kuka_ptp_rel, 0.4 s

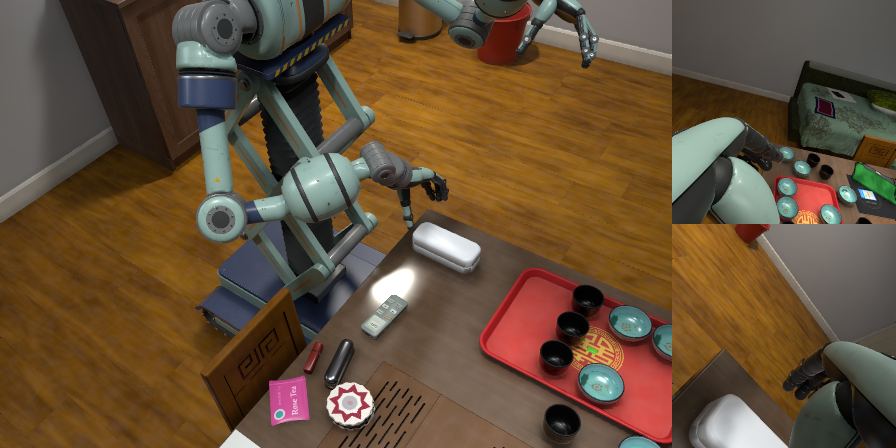R joints 20 32 -47 116 47 -64 -43, 416 -45 146, 30 0 -95, -1 100 0, 90, tips 15 -6 124, 21 99 126, 4 99 125, -12 100 122. L joints 46 26 -16 118 44 -91 75, 584 126 490, 18 -72 -67, -96 -29 5, 96, tips 15 12 123, 21 -106 124, 4 -106 125, -13 -107 122. Torso joints 395. Camera 901 -897 1090, -47 53 -71, 80 60 -8

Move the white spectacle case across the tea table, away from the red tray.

END
